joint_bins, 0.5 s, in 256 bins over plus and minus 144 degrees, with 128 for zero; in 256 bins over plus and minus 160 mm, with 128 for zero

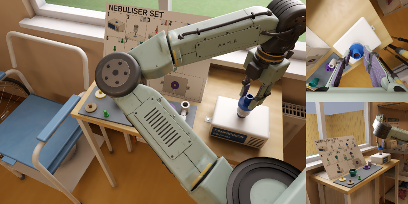R joints -10 104 64 125 -116 -102 158, 422 -285 160, 1 0 -100, -99 15 -1, 35. Torso joints 617. Camera 252 179 647, 53 -37 -77, -61 -79 -4

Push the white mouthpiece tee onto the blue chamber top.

128 130 125 125 125 125 129 98 128
